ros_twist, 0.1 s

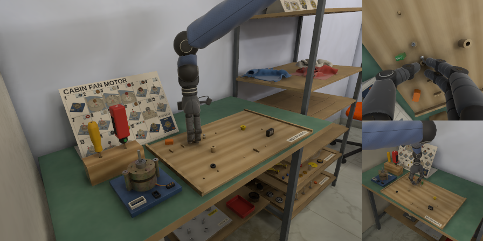R 841 -199 33, -5 2 -100, -89 46 6, 10, tips 0 -17 176, 15 16 178, -15 15 178. Base. Camera 193 267 445, 78 -50 -39, -56 -82 -7

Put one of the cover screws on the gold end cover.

twist: {linear: {x: -0.003, y: -0.010, z: 0.051}, angular: {x: 0.00, y: 0.00, z: 0.46}}
gripper: {position: 0.017}
thumb: {thumb_x: 0.000, thumb_y: -0.020, thumb_z: 0.000}
index: {index_x: 0.000, index_y: 0.016, index_z: 0.000}
middle: {middle_x: 0.000, middle_y: 0.019, middle_z: 0.000}
cmd_vel: {linear: {x: 0.000, y: 0.000}, angular: {z: 0.00}}
